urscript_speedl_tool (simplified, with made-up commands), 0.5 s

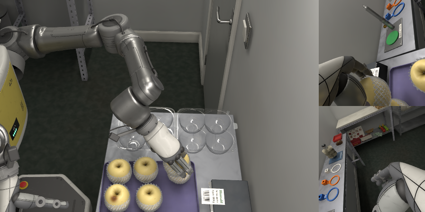R -232 751 359, 76 64 -11, -43 36 -83, 104, tips 9 -10 133, 25 112 135, 7 113 135, -11 113 131. L 49 881 630, 34 91 22, -64 6 77, 71, tips 11 -7 134, 26 -94 136, 7 -95 136, -11 -47 60. Base. Camera 1023, 0 71 70, 100 0 0

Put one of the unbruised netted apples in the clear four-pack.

right: speedl(in_tool([0.000, -0.001, 0.000, 0.00, 0.00, 0.00]), a=5)
right: rq_move(0)
right: set_thumb([0.000, 0.000, 0.000])
right: set_index([0.000, 0.000, 0.000])
right: set_middle([0.000, 0.000, 0.000])
right: set_ring([0.000, 0.000, 0.000])
left: speedl(in_tool([-0.113, 0.206, 0.035, -0.02, 0.02, -0.05]), a=5)
left: rq_move(115)
left: set_thumb([0.000, 0.000, 0.000])
left: set_index([0.000, 0.000, 0.000])
left: set_middle([0.000, 0.000, 0.000])
left: set_ring([0.000, 0.000, 0.000])
set_base([0.000, 0.000, 0.000])
